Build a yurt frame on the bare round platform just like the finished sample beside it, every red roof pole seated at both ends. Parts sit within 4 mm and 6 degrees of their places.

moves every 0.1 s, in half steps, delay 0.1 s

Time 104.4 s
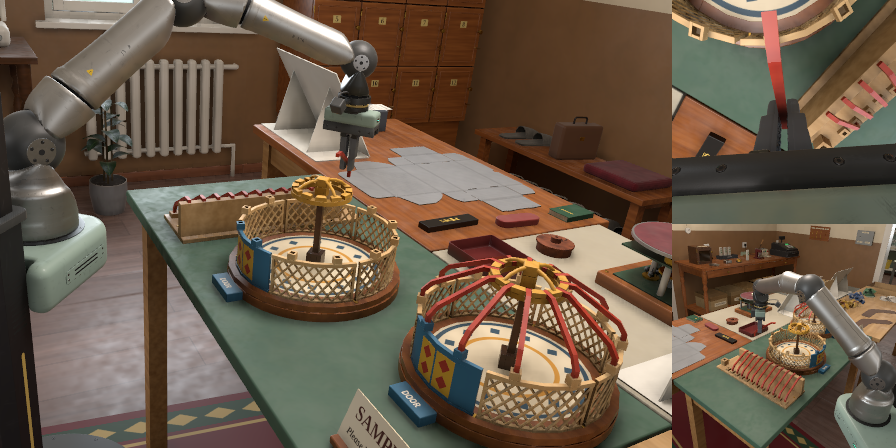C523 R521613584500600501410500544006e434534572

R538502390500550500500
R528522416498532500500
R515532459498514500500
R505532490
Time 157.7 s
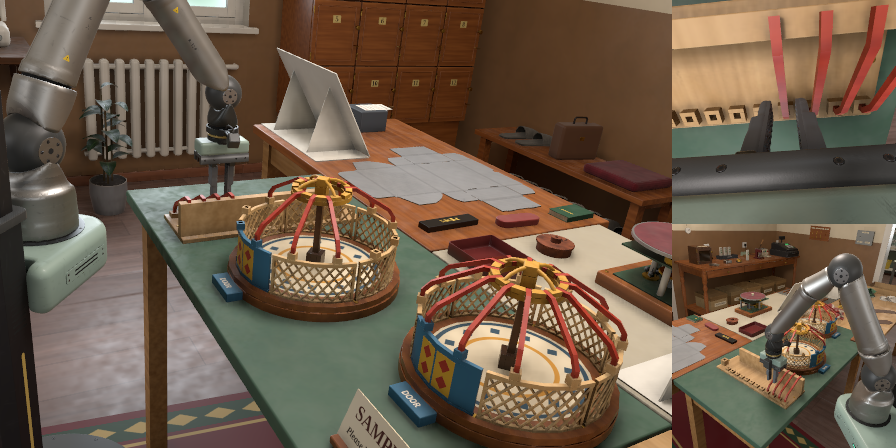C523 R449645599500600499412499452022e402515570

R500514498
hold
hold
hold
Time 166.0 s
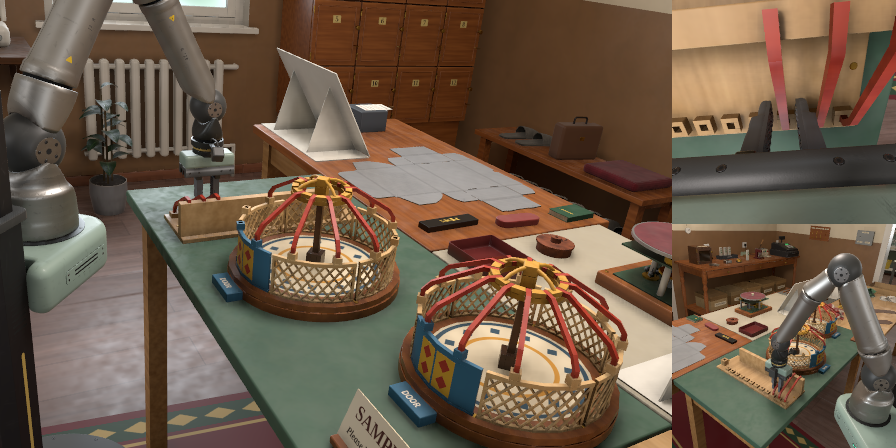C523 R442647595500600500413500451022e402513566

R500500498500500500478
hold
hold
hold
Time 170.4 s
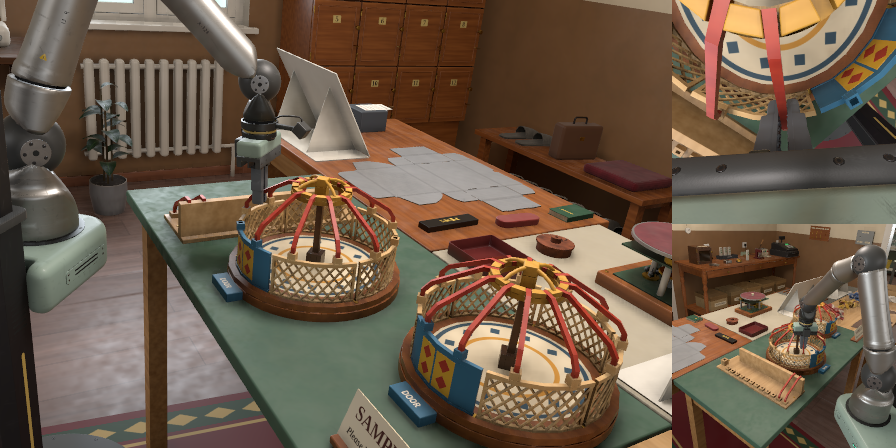C523 R476622549505600498473499404006e403507543

hold
R500500500500500500516
hold
hold
hold
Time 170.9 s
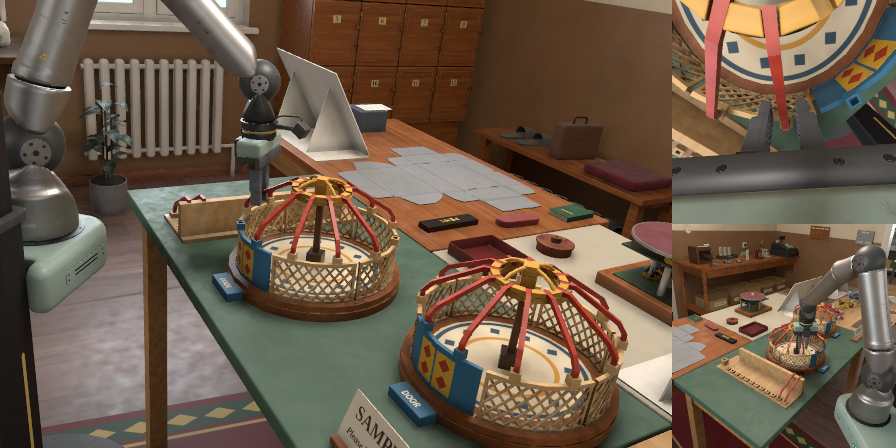C523 R476622549505600498473499404022e403507543

R500492500
R500474500
R491458507500502500500
R472448526500508500500
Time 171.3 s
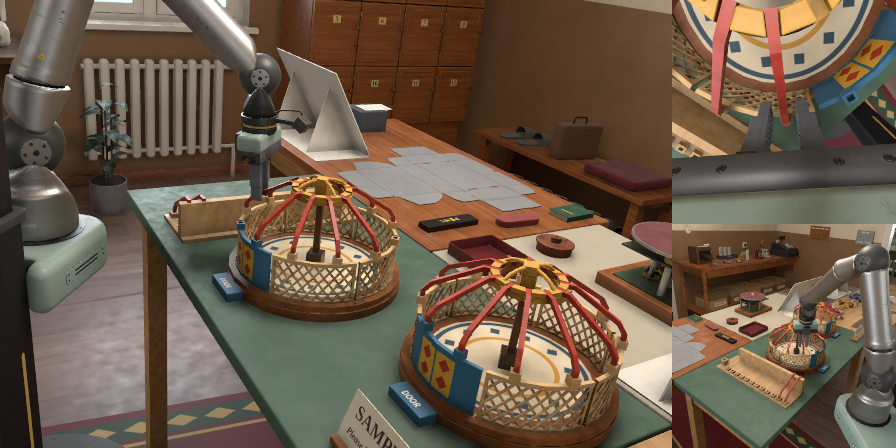C523 R475617550505600498472499404022e399506541

R452460551502520502500
R433496569502534502500
R422528581502544504500
R418540586502548504500
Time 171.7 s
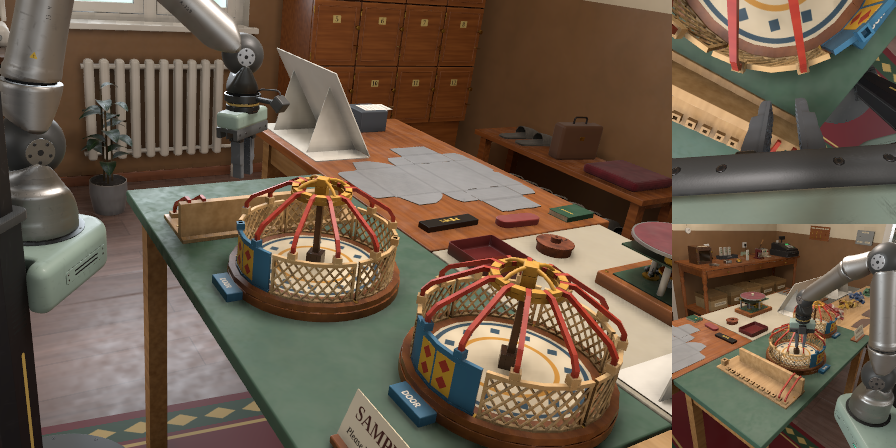C523 R461615564503600498450500413022e390504540

R418546584502550502500
R420550583504550502500
R422554581504548502500
R426564577504544502500
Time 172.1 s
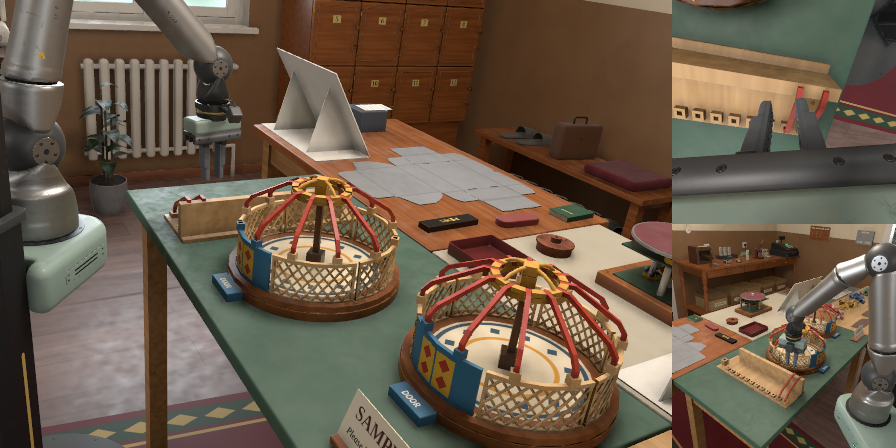C523 R443626582501600498422500438022e390504546

R440574562504534502500
R468580534502518502500
R491576511502506500500
R500556502502502500500
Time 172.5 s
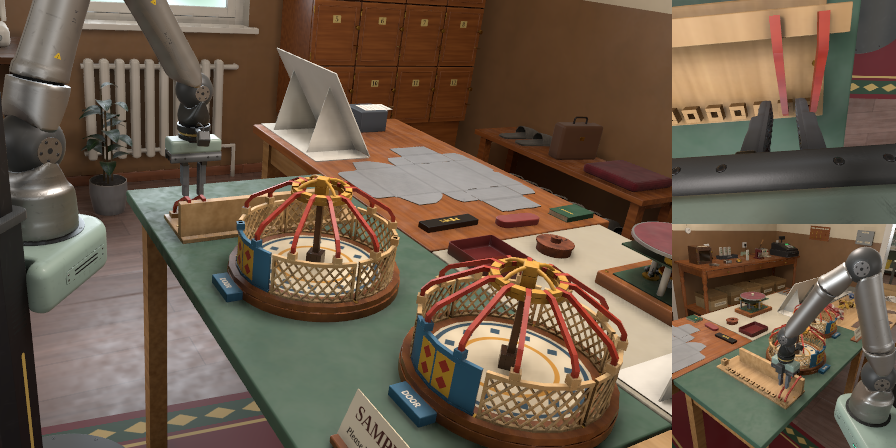C523 R435643591500600499413500451022e396509560

R500532500
hold
hold
hold
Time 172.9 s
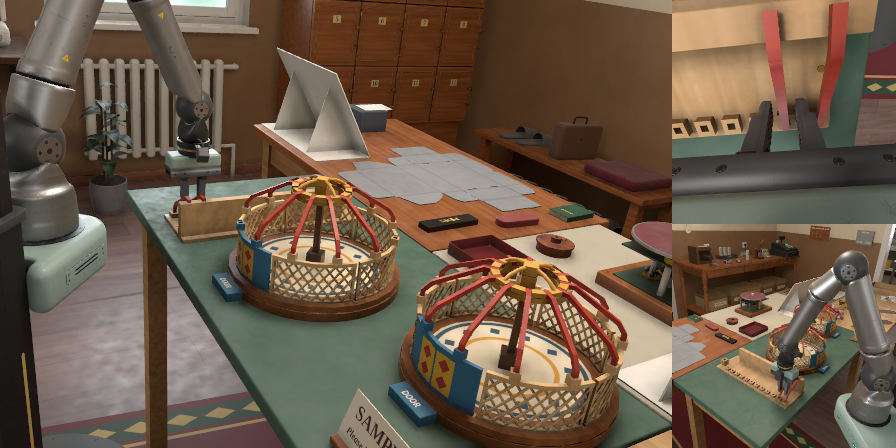C523 R435647591500600500413500452022e399511563

hold
R500500500500500500478
hold
hold
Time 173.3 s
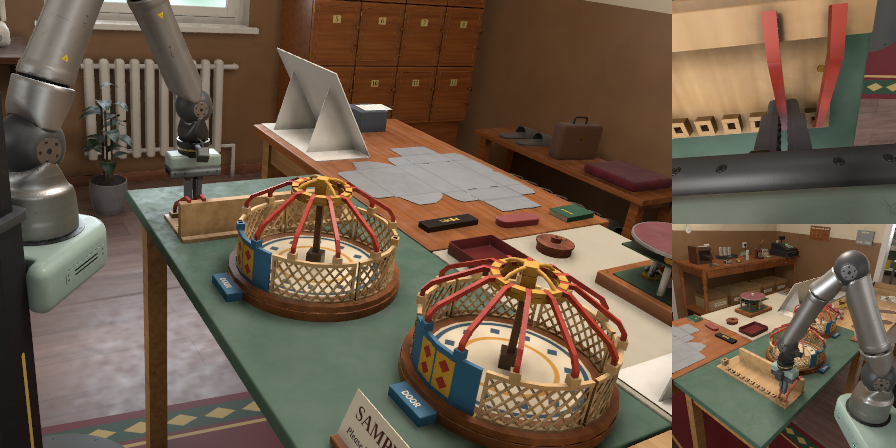C523 R435647591500600500413500452006e399511563

hold
R500494500
R500476500
R502452494500494500500
R513422481500482500500
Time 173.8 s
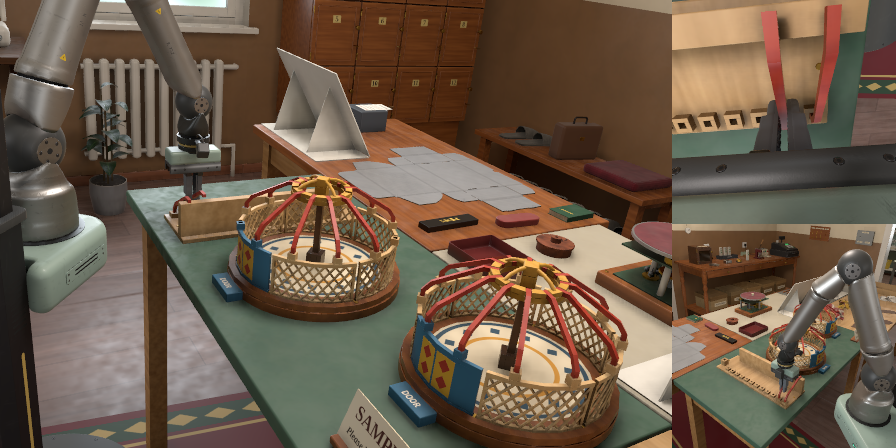C523 R435643591500600500413500451006e397510561

R527406462500466500500
R545410435500448500500
R560424414498434500500
R569438403498430500500
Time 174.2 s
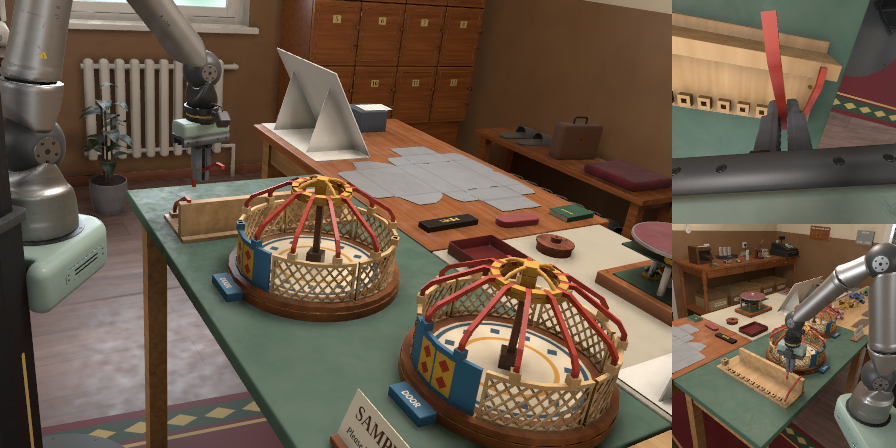C523 R442624580500600501433501426006e389504544

R571450397498430500500
R574460393498432500500
R576468391498432500500
R576476389498430500500
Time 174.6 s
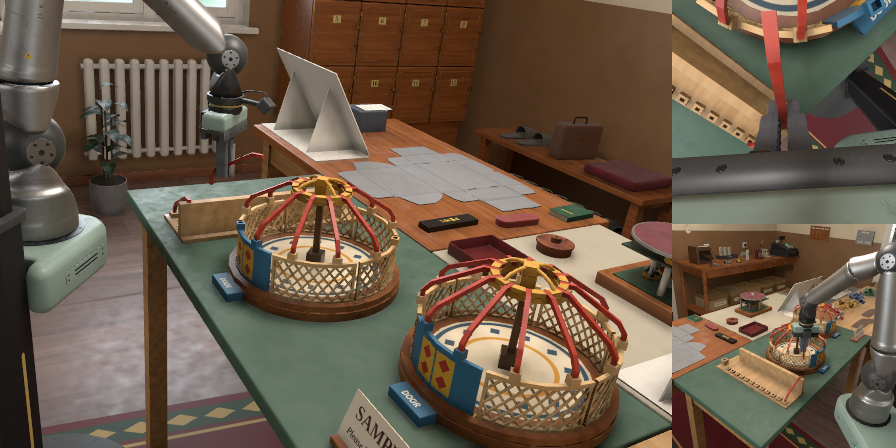C523 R458613557500600501480501402006e387503536

R574488395498436500500
R565512406500454500500
R549532429500472500500
R525538464498486498500
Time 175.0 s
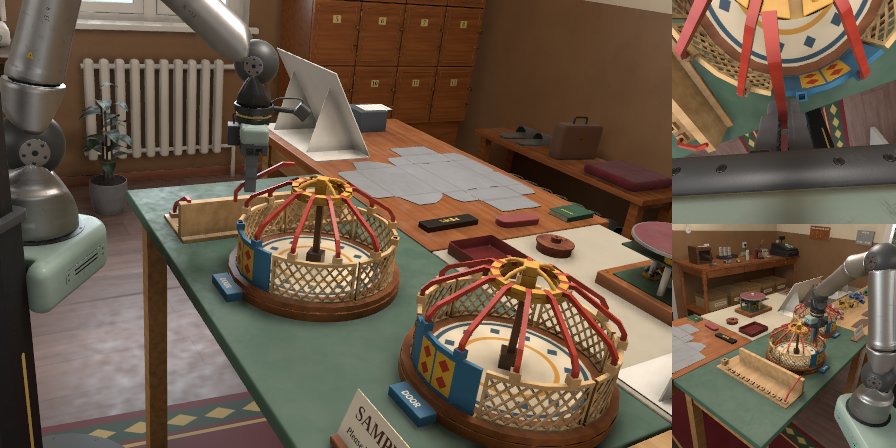C523 R473613535499600501521501402006e396504537

R507532490498496498500
R500516502
hold
hold
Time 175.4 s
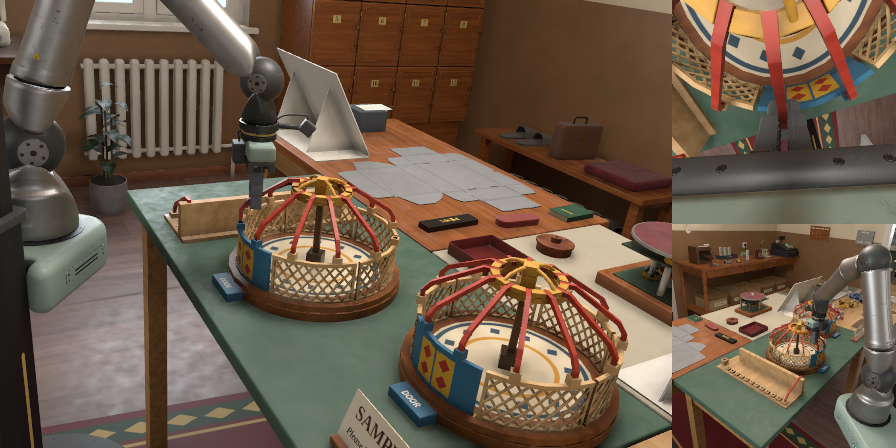C523 R475618533500600500525500403006e402506539

hold
R500502500
R502506500
R502510500
R502510500
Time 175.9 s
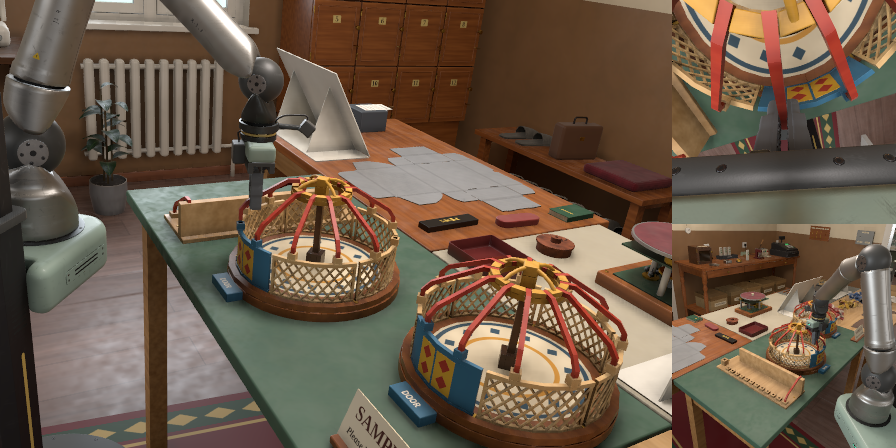C523 R475619533500600500525500403006e403507540

R500510500
R500510500
R500510500
R500512500
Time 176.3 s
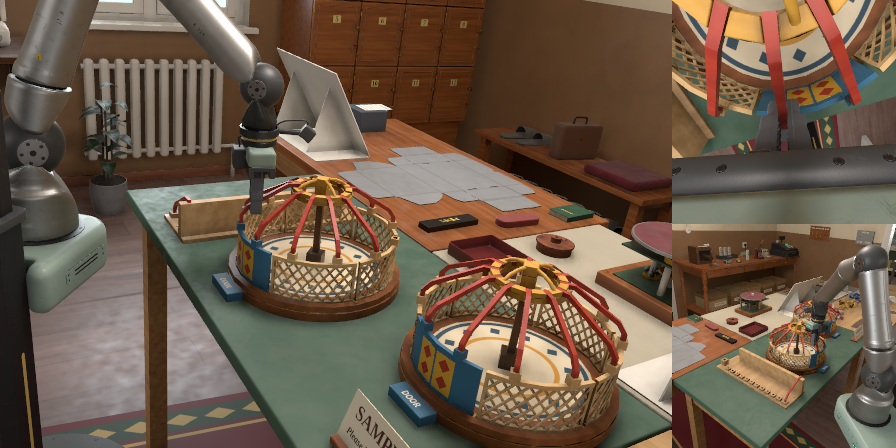C523 R476621533500600500524500403006e404507540

R500510500
hold
hold
R500502500500500498516
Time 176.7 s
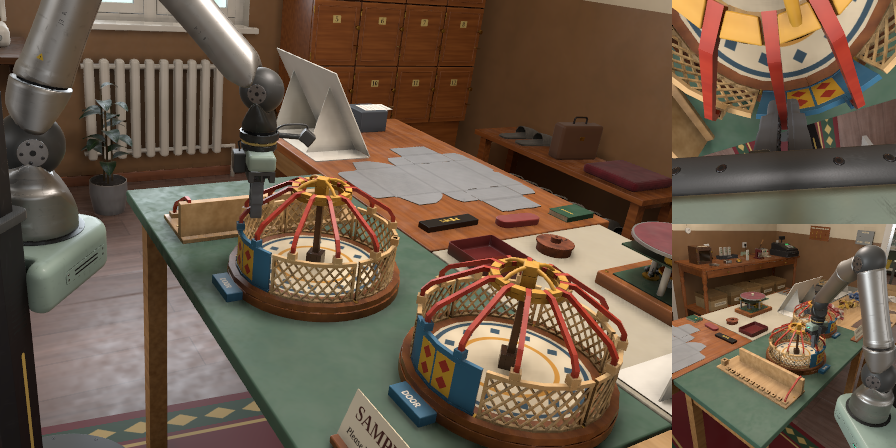C523 R475623533500600500524500403006e405507541

hold
hold
hold
R500490500
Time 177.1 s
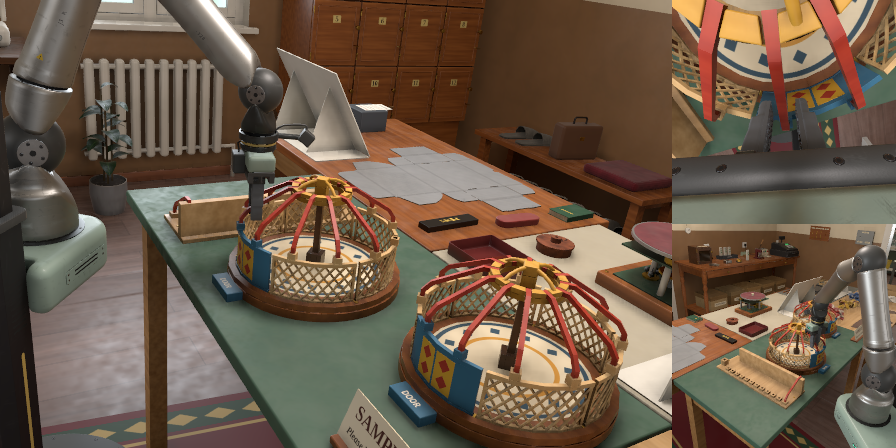C523 R476623533501600500524500403022e405507541

R498470500
R491452507500504500500
R478436525500510500500
R460444549500522502500
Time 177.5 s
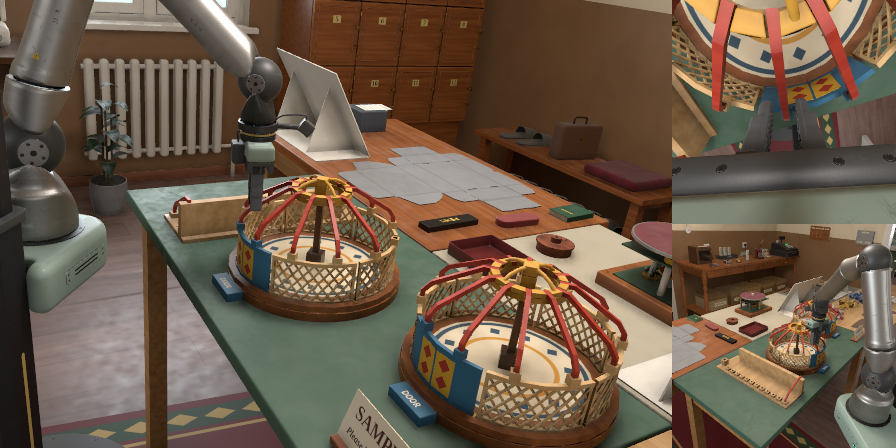C523 R475617534501600500523500403022e401506539

R439482572500544502500
R426518587500560500500
R421534591500566500500
R422538589502568502500
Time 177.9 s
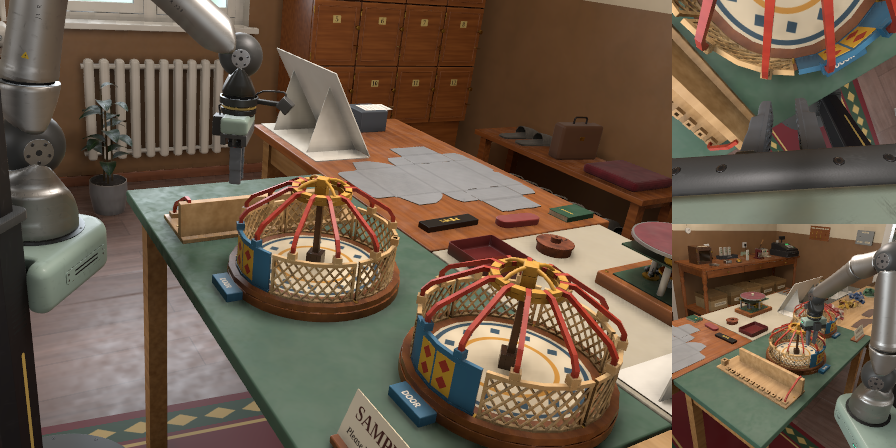C523 R462612548501600500493500400022e388503535

R422540589502568502500
R422542589502568500500
R424544589500568500500
R426550587500566500500
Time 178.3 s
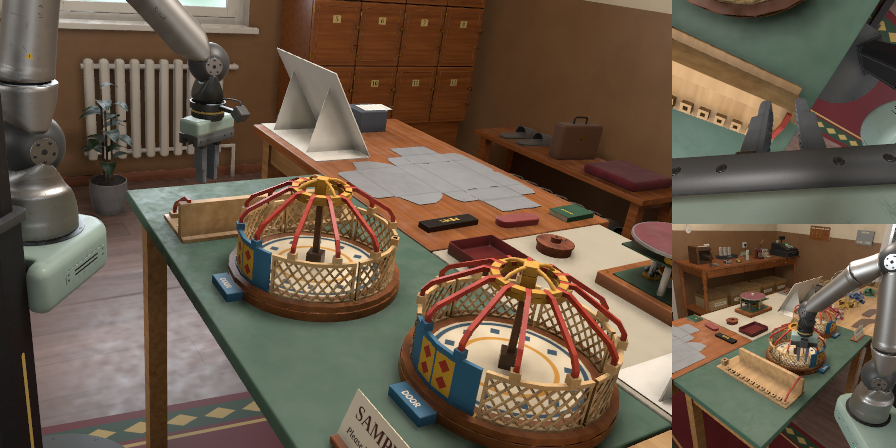C523 R445621568501600500444500417022e385502536

R428560583502560500500
R441570566502546500500
R467580538502524500500
R487578515e548524565
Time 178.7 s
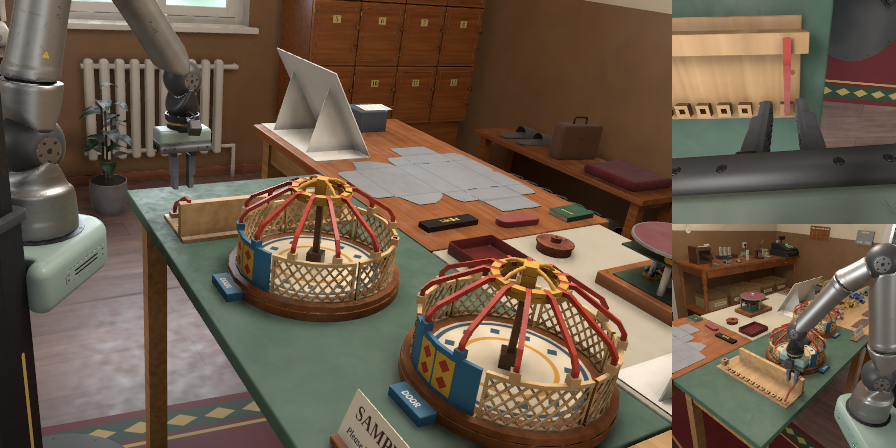C523 R429634585501600499414500448022e388504547

R498558504502502502500
R502532500
R502514500
hold
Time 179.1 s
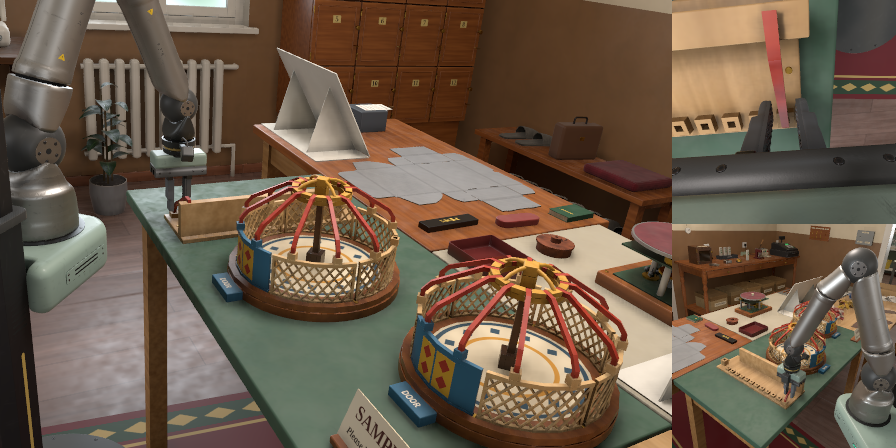C523 R428647587500600500413500451022e397509559

hold
R500498500500500498478
hold
R500500500500500500500
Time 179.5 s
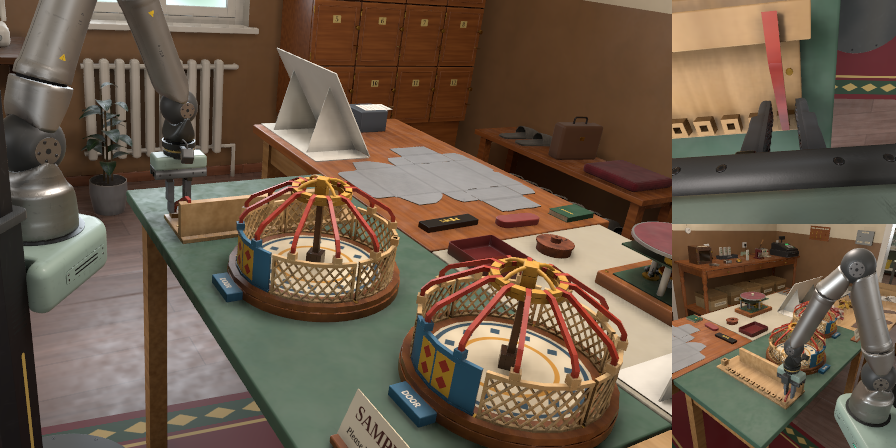C523 R428647587500600500413500451007e396509558

hold
R500500500
R500486500
R502466498
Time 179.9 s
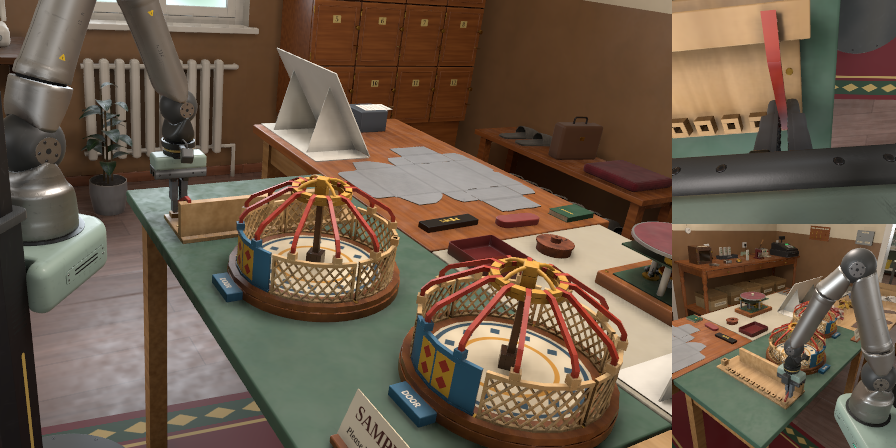C523 R428647587500600500413500451006e396508557

R517438491500488500500
R537416483500474500500
R560412468500446500500
R581418458498418500500
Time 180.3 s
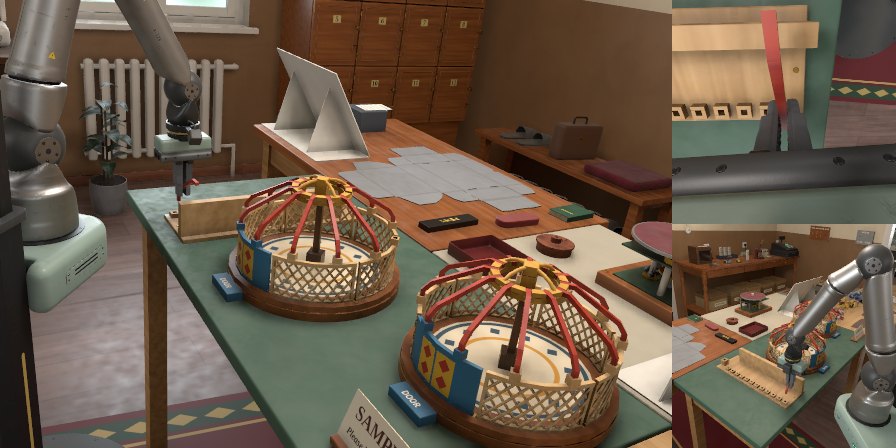C523 R434632585500600501421501439006e389504544

R592428452498402500500
R592436452498398500500
R589442454498398500500
R591442454500396500500
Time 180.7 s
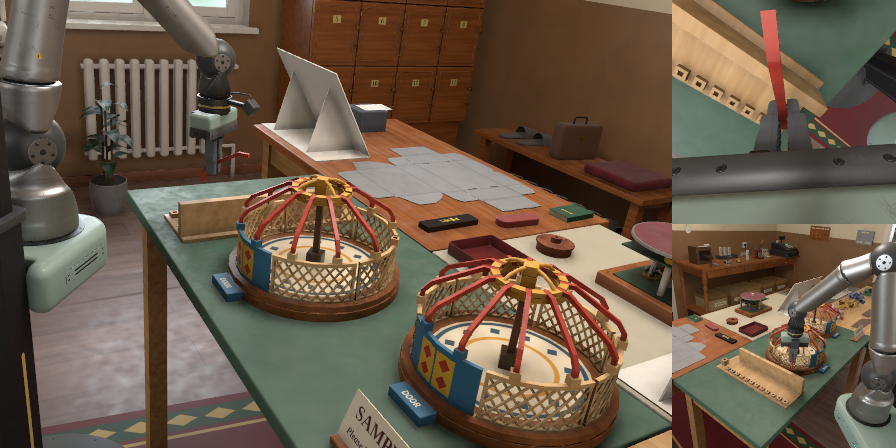C523 R453616574500600500484500401006e390503540

R594442452500394500500
R596442451498392500500
R596442451498390500500
R596440451500390498500
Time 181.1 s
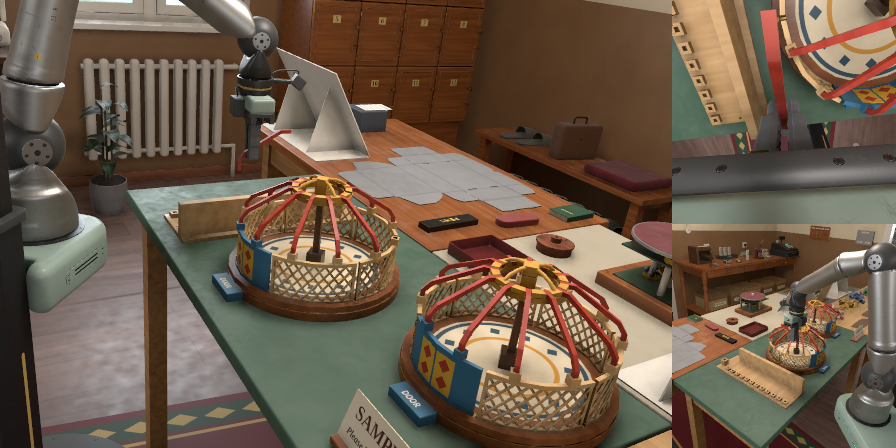C523 R471604565500600500552500415006e395504540

R598446449500392498500
R602454449500390500500
R604468447500390500500
R606482443500390498500
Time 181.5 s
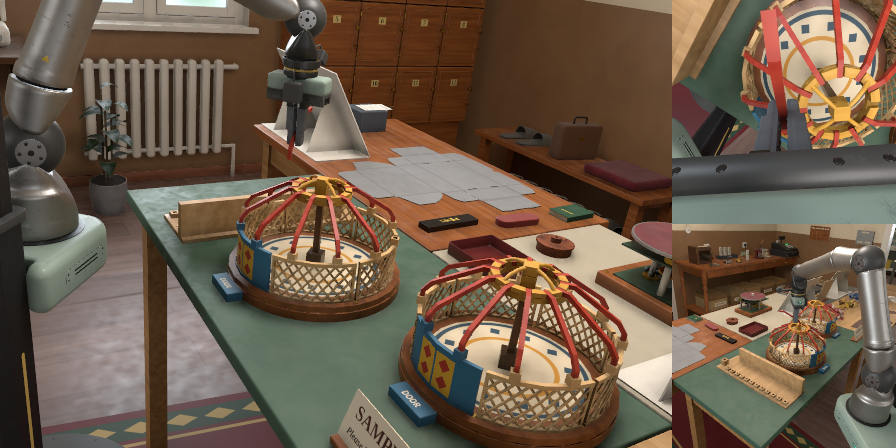C523 R493592554499600500598501482006e408508541

R608504445500392498500
R606526447500392498500e596554469
R602550449500394498500
R596568449500398498500
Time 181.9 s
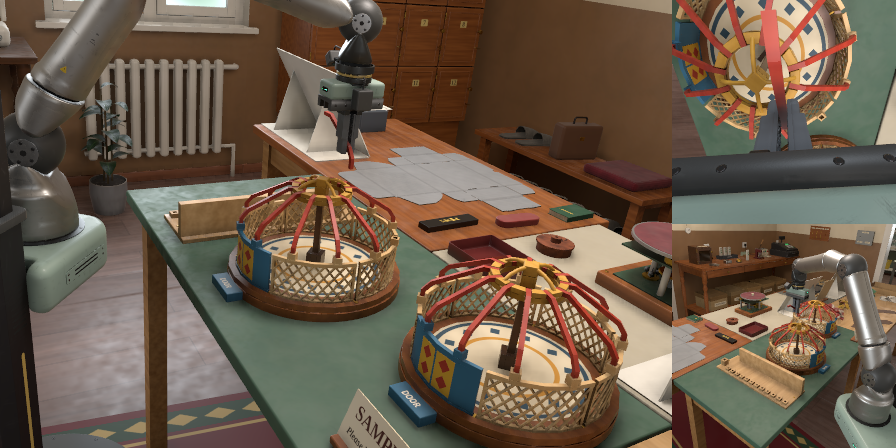C523 R520594540499600500573501569006e434522535

R577586461500420498500
R552598474500450498500
R529586488500474498500
R512560499
